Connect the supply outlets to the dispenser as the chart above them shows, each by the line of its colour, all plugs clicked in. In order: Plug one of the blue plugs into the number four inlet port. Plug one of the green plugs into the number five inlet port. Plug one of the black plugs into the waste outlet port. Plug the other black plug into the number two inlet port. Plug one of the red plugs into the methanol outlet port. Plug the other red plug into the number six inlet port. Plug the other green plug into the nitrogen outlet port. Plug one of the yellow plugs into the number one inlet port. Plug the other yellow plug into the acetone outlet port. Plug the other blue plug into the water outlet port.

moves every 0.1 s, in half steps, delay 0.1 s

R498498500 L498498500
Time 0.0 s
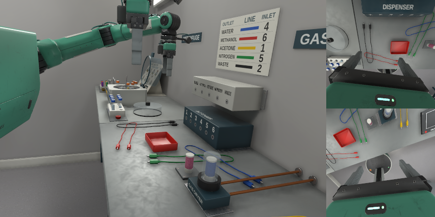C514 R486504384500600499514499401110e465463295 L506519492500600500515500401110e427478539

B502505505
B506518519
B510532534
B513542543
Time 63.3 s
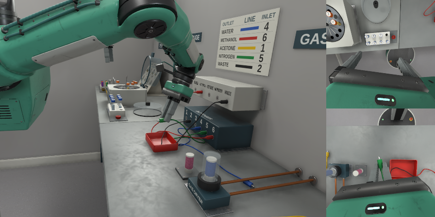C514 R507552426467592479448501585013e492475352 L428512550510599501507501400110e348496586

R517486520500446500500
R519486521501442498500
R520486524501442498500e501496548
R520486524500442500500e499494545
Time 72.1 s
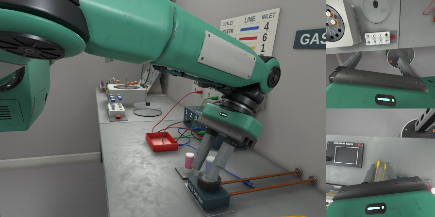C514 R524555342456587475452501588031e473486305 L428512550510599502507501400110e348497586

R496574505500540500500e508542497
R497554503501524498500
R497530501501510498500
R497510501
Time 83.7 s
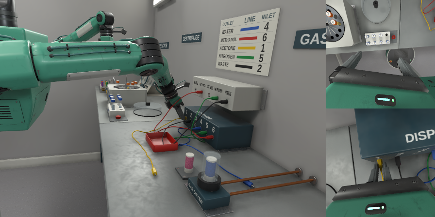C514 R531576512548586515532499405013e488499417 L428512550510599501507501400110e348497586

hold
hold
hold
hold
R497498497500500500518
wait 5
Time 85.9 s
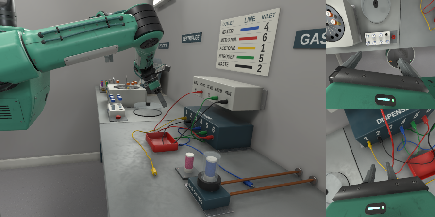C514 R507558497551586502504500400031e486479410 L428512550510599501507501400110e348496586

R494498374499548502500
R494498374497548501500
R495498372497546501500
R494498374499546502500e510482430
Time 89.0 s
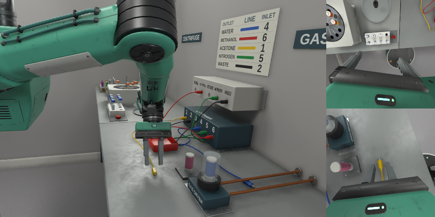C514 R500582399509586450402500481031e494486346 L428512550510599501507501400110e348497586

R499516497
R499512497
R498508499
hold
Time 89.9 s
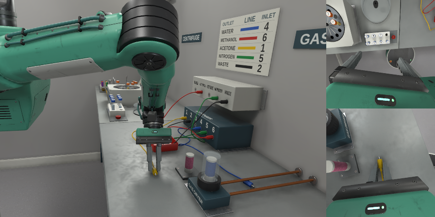C514 R500586399509586450402499481014e496489347 L428512550510599501507501400110e348497586

R495484496500494500500
R497454497500488500500
R502422505502476501500
R508402518500462500500
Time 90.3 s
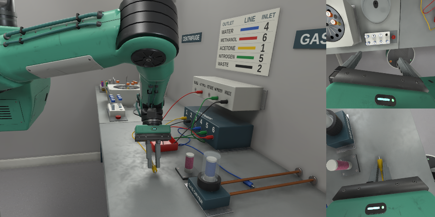C514 R500581399512586451403499476013e495486346 L428512550510599501507501400110e348497586

R511404546500452500500e486442518
R516422580500448500500e494448552
R521438606500448500500
R519448614500448500500
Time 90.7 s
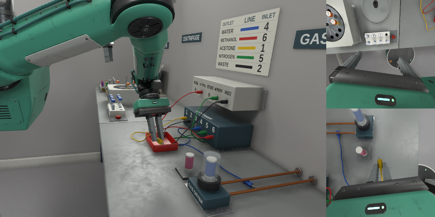C514 R503562410527587458417499445013e491474349 L428512549510599502507501400110e348497586

R519452616501446498500
R519454616501446498500
R519456614502448501500
R521456615502446501500e493488562
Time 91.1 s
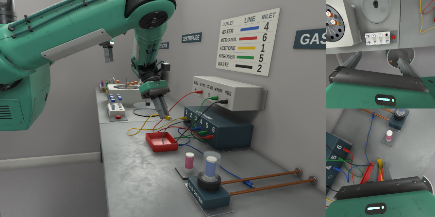C514 R507551437542586471445499416013e492470365 L428512550510599501507501400110e348497586

R530458615503446499500
R545462610503448499500
R567470600503446499500
R586480586503446499500
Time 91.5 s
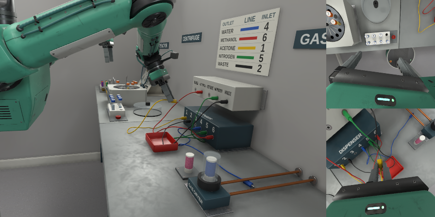C514 R515542463549587490483499401013e491468378 L428512550510599501507501400110e348497586

R596490566503450499500
R597496549503454499500e512536512
R582500532503464499500
R558502516501480498500
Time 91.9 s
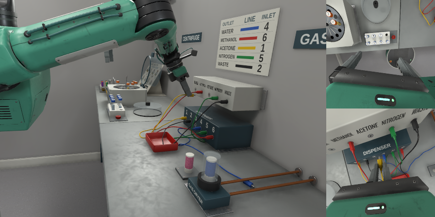C514 R535540479549587510522499402013e493475383 L428512550510599502507501400110e348497586

R534500506501492498500
R515500500
hold
R500498496
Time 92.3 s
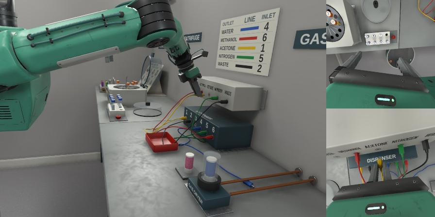C514 R543540482548587515531499405013e494479384 L428512550510599501507501400110e348497586

hold
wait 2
R498498495
hold
hold
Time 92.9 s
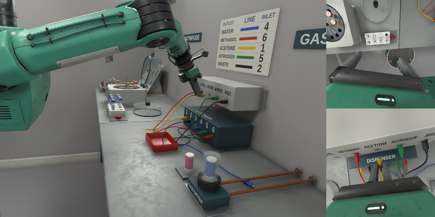C514 R543540482548586515531499405013e494479384 L428512550510599501507501400110e348497586

hold
R511498505
R522496509
R523498507
R517498505
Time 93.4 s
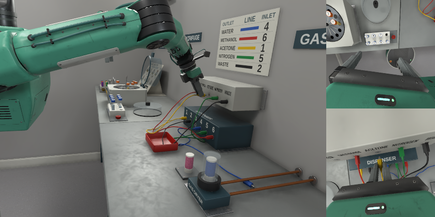C514 R546540483548587515531499405013e494480386 L428512550510599501507501400110e348497586

R516498502
R518496503
R524498506
R526500506
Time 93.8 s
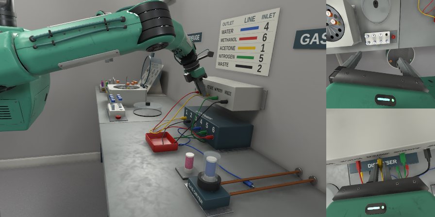C514 R550540484547587515531499405013e494481388 L428512550510599502507501400110e348497586

R524500504
R516500502
R507498499
R498498495
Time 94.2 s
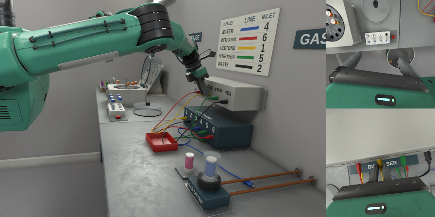C514 R551540485546588514531499405013e494482390 L428512550510599502507501400110e348497586

R495498496
hold
hold
R497498497
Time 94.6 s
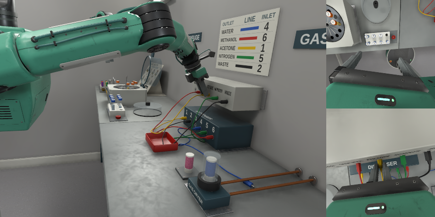C514 R551540485548587515531499405013e494481389 L429512550510599501507501400110e348497586

R497498497500500500518
hold
hold
hold
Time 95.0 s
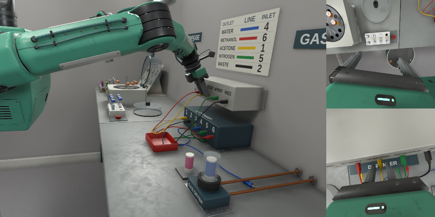C514 R551540485548587515531499405031e494481389 L428512550510599501507501400110e348497586

R495494496
R478474491500502500500
R456454481500508500500
R425460466500518500500
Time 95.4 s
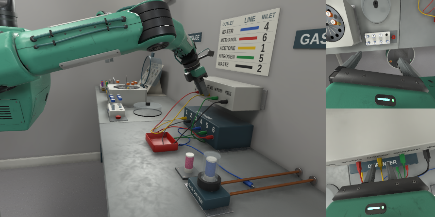C514 R549538484548587514531499405031e494480387 L428512550510599501507501400110e348497586

R411478448500528500500
R443494420500532500500e492464451
R486502394500532500500
R521504383499532502500
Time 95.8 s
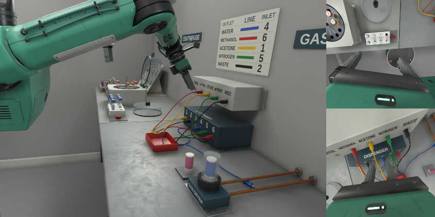C514 R534532473551586506513499401031e491470378 L428512550510599501507501400110e348497586

R542504383499534502500
R552504387499534502500
R553502390500532500500
R553502390500532500500e496506446
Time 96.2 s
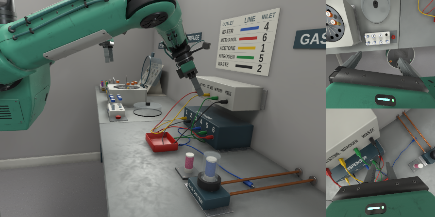C514 R541533448550587493487499401031e492470362 L428512550510599501507501400110e348496586

R553502390500534500500e494504452
R553502390500534500500
R551504389500532500500
R550516391500532500500
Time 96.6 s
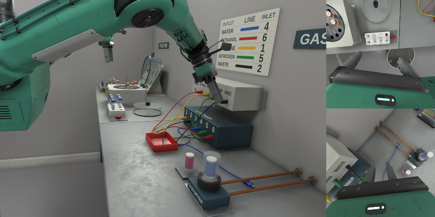C514 R553534424546587481463500407031e490471350 L428512550510599501507501400110e348497586

R547530398498532499500
R541556413498532499500
R530580433500532500500e513536499
R516598457500532500500
